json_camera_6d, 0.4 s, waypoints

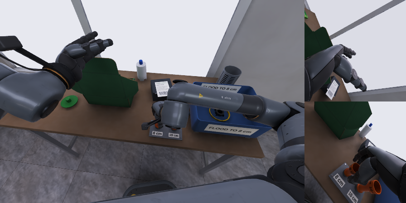R 27 81 560, 1 62 78, -20 -77 61, 52, tips 17 13 123, 27 81 125, 6 81 124, -13 40 67. L -146 -173 348, 77 -57 28, 57 45 -69, 96, tips 17 13 122, 29 -106 123, 6 -107 125, -18 -107 121. Base. Camera 570, 0 -62 -78
{"right": {"position": [0.027, 0.081, 0.560], "rotation": [-0.979, 0.164, -0.123, -0.205, -0.766, 0.610], "gripper": 0.052, "thumb": [0.017, 0.013, 0.123], "index": [0.027, 0.081, 0.125], "middle": [0.006, 0.081, 0.124], "ring": [-0.013, 0.040, 0.067]}, "left": {"position": [-0.146, -0.173, 0.348], "rotation": [-0.266, -0.690, -0.673, 0.574, 0.447, -0.685], "gripper": 0.096, "thumb": [0.017, 0.013, 0.122], "index": [0.029, -0.106, 0.123], "middle": [0.006, -0.107, 0.125], "ring": [-0.018, -0.107, 0.121]}, "base": [0.000, 0.000, 0.000]}

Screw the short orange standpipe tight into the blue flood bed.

{"right": {"position": [0.027, 0.081, 0.560], "rotation": [-0.981, 0.156, -0.118, -0.196, -0.767, 0.611], "gripper": 0.041, "thumb": [0.017, 0.018, 0.123], "index": [0.027, 0.076, 0.125], "middle": [0.006, 0.076, 0.124], "ring": [-0.013, 0.040, 0.067]}, "left": {"position": [-0.145, -0.173, 0.347], "rotation": [-0.266, -0.690, -0.673, 0.574, 0.447, -0.685], "gripper": 0.096, "thumb": [0.017, 0.013, 0.122], "index": [0.029, -0.106, 0.124], "middle": [0.006, -0.107, 0.125], "ring": [-0.018, -0.107, 0.121]}, "base": [0.000, 0.000, 0.000]}
